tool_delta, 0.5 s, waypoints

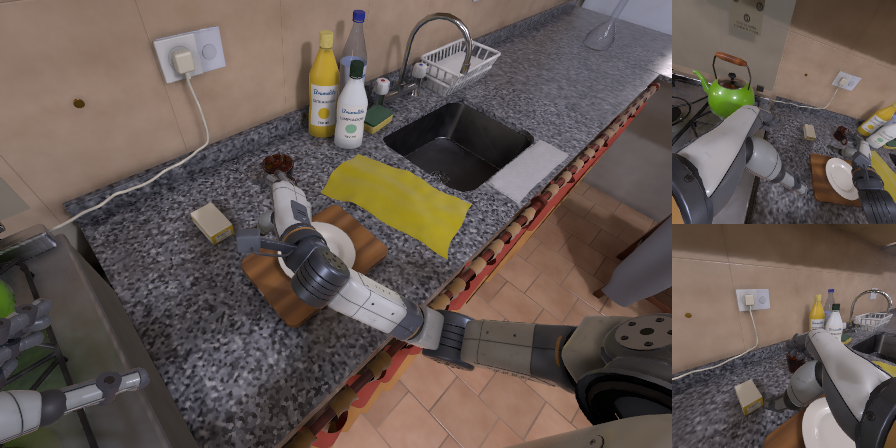R -114 435 392, -66 61 44, 19 -43 88, 79, tips 15 0 125, 21 94 126, 4 94 125, -13 95 122, -27 95 107. L -195 293 96, 36 60 71, 89 -1 -45, 96, tips 15 12 123, 21 -106 124, 4 -106 125, -13 -107 122, -28 -104 102. Camera 612, 6 77 64, 100 -7 0

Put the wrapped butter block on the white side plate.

R582527557495498548499t500500500i500500500m500500500r500500500l500501500 L500500500500500500500
